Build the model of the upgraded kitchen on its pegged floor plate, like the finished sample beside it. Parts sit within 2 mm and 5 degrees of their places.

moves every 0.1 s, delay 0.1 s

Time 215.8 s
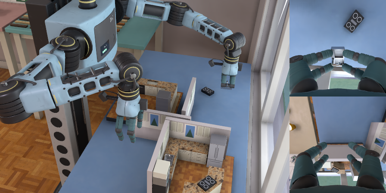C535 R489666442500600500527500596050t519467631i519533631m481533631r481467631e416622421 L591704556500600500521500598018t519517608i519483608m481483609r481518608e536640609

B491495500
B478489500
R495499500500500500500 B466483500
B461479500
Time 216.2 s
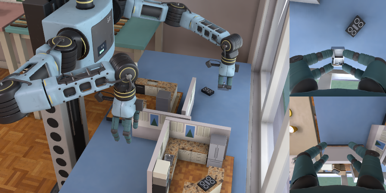C535 R484666441500600500527500596050t519467631i519533631m481533631r481467631e411622420 L585705555499600500521500598018t519517608i519483608m481483609r481518608e531640608

B464481500
B475487501
hold
hold
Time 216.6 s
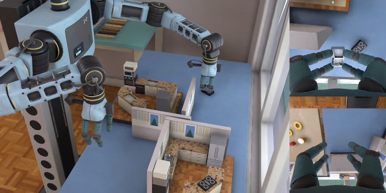C535 R465666437501600500527499596050t519467631i519533631m481533631r481467631e395622417 L567703551501600501521499598018t519517608i519483608m481483609r481518608e515640605

R507500503
hold
hold
hold
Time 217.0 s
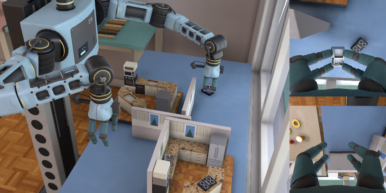C535 R470666438499600500526500596050t519467631i519533631m481533631r481467631e396622417 L571705552499600500521500598018t519517608i519483608m481483609r481518608e515640605

hold
hold
hold
hold
